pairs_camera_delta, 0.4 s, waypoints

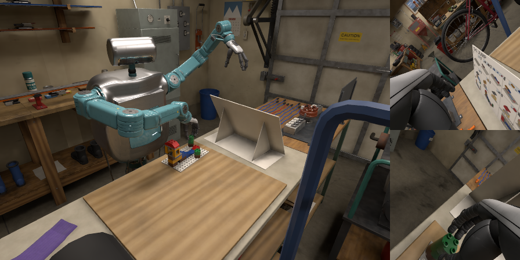R -22 33 1219, 0 89 46, 61 -36 71, 36, tips 15 21 124, 24 72 125, 6 72 125. L 220 -350 1253, 0 89 45, -73 -31 61, 96, tips 15 12 123, 21 -106 124, 4 -106 125. Base. Camera 657, 1 -89 -45

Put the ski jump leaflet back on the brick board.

R: position x=+0 y=-39 z=-20 rotation rx=-0.2 ry=-0.2 rz=+0.4 grip=-16 thumb thumb_x=+0 thumb_y=+8 thumb_z=-1 index index_x=+0 index_y=-4 index_z=-1 middle middle_x=+0 middle_y=-4 middle_z=-1 | L: position x=+0 y=+0 z=+0 | base forward=+0 left=+0 turn_left=+0.0
